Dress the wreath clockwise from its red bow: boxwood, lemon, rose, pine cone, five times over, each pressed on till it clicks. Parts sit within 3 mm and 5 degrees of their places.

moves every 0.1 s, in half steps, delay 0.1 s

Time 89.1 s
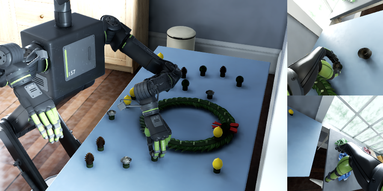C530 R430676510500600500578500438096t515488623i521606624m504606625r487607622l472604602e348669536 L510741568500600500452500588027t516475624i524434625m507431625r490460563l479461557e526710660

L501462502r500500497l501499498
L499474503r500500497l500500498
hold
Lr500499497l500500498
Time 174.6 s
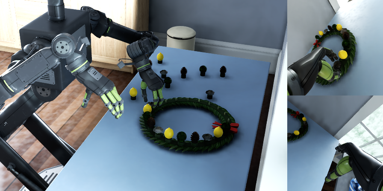C530 R468676538500600500595500469096t515488623i521606624m504606625r487607622l472604602e382669533 L508734644500600500430500572042t514482624i524426625m506424624r490458559l479461553e505706735

L510434528500504500500t501500501r500500504e514456518
L522434554500506500500r500500502l500500502
L531452586500508500500r500500502
L535474610500508500500r500500502l501500502
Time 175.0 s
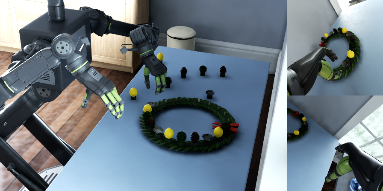C530 R468676537500600500595500469096t515488623i521606624m504606625r487607622l472604602e382669533 L512721652500600500433500574042t515482625i523425625m507425625r490459564l478461558e507698740

L533490622500508500500
L529496624500508500500r500501501
L521498626500508500500
L515498626500506500500
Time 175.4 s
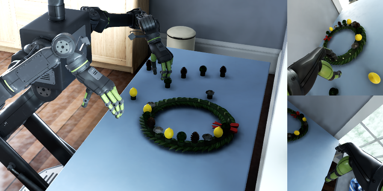C530 R468676538500600500595500469096t515488623i521606624m504606625r487607622l472604602e382669533 L519719679500600500437500578042t515482625i523425625m507425625r490459566l479461560e492690768

L507500626500506502500
L501500626500508502500
L493500626500508500500
L485500626500508500500e382404527
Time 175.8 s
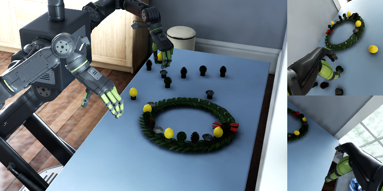C530 R468676538500600500595500469096t515488623i521606624m504606625r487607622l472604602e382669533 L520719707500600500442500581042t515482625i523425625m507425625r490460566l479461560e466671787

L477500626500508500500e390432513
L471504620498508500500
L469510610500508500500
L469516596500508500500
